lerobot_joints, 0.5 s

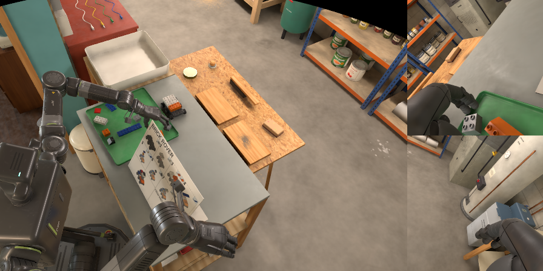R joints 128 21 -81 51 -97 94 -151, 604 -171 446, 0 0 -100, 100 0 0, 96, tips 15 -12 123, 21 106 124, 4 106 125, -13 107 122, -28 104 102. L joints 73 106 -83 111 84 -28 8, 393 521 56, 16 0 -99, -99 2 -16, 77, tips 15 -1 124, 23 -93 125, 6 -93 125, -10 -40 66, -21 -39 59. Torso joints 249. Base. Camera 531 -422 1298, 6 58 -81, 100 -3 6
{"right_j1.pos": 128.2, "right_j2.pos": 20.6, "right_j3.pos": -81.0, "right_j4.pos": 50.5, "right_j5.pos": -97.2, "right_j6.pos": 94.1, "right_j7.pos": -150.5, "right_grip.pos": 100, "right_thumb_x.pos": 14.9, "right_thumb_y.pos": -12.0, "right_thumb_z.pos": 123.1, "right_index_x.pos": 21.1, "right_index_y.pos": 105.6, "right_index_z.pos": 124.2, "right_middle_x.pos": 3.9, "right_middle_y.pos": 106.3, "right_middle_z.pos": 125.3, "right_ring_x.pos": -12.5, "right_ring_y.pos": 106.7, "right_ring_z.pos": 121.6, "right_little_x.pos": -28.1, "right_little_y.pos": 104.4, "right_little_z.pos": 102.2, "left_j1.pos": 72.6, "left_j2.pos": 106.1, "left_j3.pos": -83.4, "left_j4.pos": 111.0, "left_j5.pos": 84.1, "left_j6.pos": -28.4, "left_j7.pos": 8.3, "left_grip.pos": 80, "left_thumb_x.pos": 15.3, "left_thumb_y.pos": -0.8, "left_thumb_z.pos": 124.3, "left_index_x.pos": 23.4, "left_index_y.pos": -92.7, "left_index_z.pos": 125.5, "left_middle_x.pos": 6.2, "left_middle_y.pos": -93.4, "left_middle_z.pos": 125.0, "left_ring_x.pos": -9.6, "left_ring_y.pos": -40.1, "left_ring_z.pos": 66.1, "left_little_x.pos": -21.1, "left_little_y.pos": -39.0, "left_little_z.pos": 59.4, "t1.pos": 248.7, "forward.pos": 0.0, "left.pos": 0.0, "turn_left.pos": 0.0}

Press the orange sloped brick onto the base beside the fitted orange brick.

{"right_j1.pos": 128.2, "right_j2.pos": 20.6, "right_j3.pos": -81.0, "right_j4.pos": 50.5, "right_j5.pos": -97.2, "right_j6.pos": 94.0, "right_j7.pos": -150.5, "right_grip.pos": 100, "right_thumb_x.pos": 14.9, "right_thumb_y.pos": -12.0, "right_thumb_z.pos": 123.1, "right_index_x.pos": 21.1, "right_index_y.pos": 105.6, "right_index_z.pos": 124.3, "right_middle_x.pos": 3.9, "right_middle_y.pos": 106.3, "right_middle_z.pos": 125.3, "right_ring_x.pos": -12.6, "right_ring_y.pos": 106.7, "right_ring_z.pos": 121.6, "right_little_x.pos": -28.2, "right_little_y.pos": 104.3, "right_little_z.pos": 102.2, "left_j1.pos": 72.9, "left_j2.pos": 104.8, "left_j3.pos": -81.3, "left_j4.pos": 110.6, "left_j5.pos": 83.6, "left_j6.pos": -30.9, "left_j7.pos": 9.5, "left_grip.pos": 80, "left_thumb_x.pos": 15.2, "left_thumb_y.pos": -1.2, "left_thumb_z.pos": 124.3, "left_index_x.pos": 23.4, "left_index_y.pos": -92.6, "left_index_z.pos": 125.5, "left_middle_x.pos": 6.2, "left_middle_y.pos": -94.1, "left_middle_z.pos": 125.1, "left_ring_x.pos": -9.6, "left_ring_y.pos": -40.2, "left_ring_z.pos": 65.5, "left_little_x.pos": -20.9, "left_little_y.pos": -39.0, "left_little_z.pos": 59.5, "t1.pos": 248.7, "forward.pos": 0.0, "left.pos": 0.0, "turn_left.pos": 0.0}
